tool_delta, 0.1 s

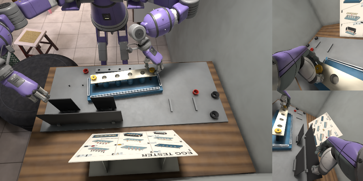R -394 563 293, 0 100 0, 88 0 -48, 38, tips 15 20 124, 24 73 126, 6 74 125, -10 40 66. L 94 656 504, -1 100 -1, -90 0 44, 34, tips 16 -22 124, 24 -71 125, 7 -71 125, -10 -41 66. Base. Camera 797, 1 87 49, 100 -1 0

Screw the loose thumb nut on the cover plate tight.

R500500501500500500501t499500501i500501500m500501500r500500500 L500500498501499464492t499496500i500505500m500505500r500500500
